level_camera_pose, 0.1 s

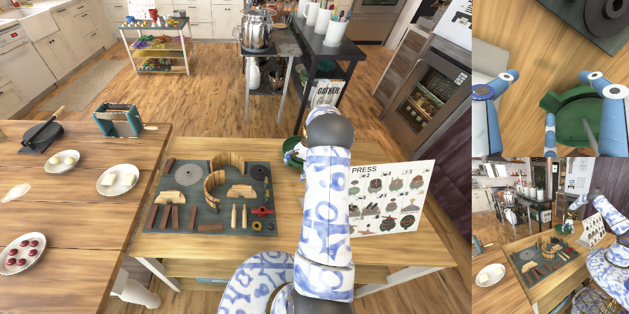R 288 702 582, -1 100 0, 2 0 100, 104, tips 0 -64 147, 51 29 147, -51 29 147. Base. Camera 795, 0 74 68, 100 0 0
R572676396499600500502500600104t500500500i500500500m500500500 B500500500

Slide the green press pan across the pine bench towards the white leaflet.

R576675403499600501523499597107t500502500i503501499m497501499
